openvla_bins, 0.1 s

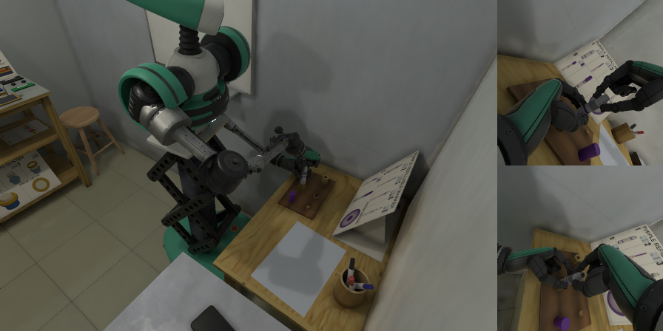R 237 8 1182, 5 73 68, 90 -33 29, 6, tips 14 29 124, 17 57 126, 6 45 69, -10 42 62, -22 41 56. L 238 44 1219, 25 64 -73, -97 15 -20, 15, tips 15 -29 124, 23 -58 126, 7 -59 125, -10 -43 56, -22 -42 51. Base. Camera 916, 1 -75 -66

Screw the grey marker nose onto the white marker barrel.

128 128 128 128 128 128 0 126 119 130 126 136 130 128 128 128 128 128 128 128 128 128 128 128 128 128 128 128 0 127 128 129 128 128 128 128 128 128 128 128 128 128 128 128 128 128 128
